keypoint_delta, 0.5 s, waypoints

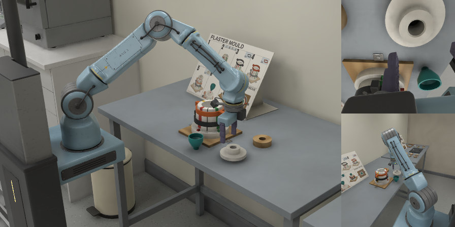R 196 782 1576, 0 100 0, -58 0 -81, 68. Base. Camera 1714, -2 41 91, 100 4 0

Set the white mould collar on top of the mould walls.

R515534487502499499500499500 B500500500
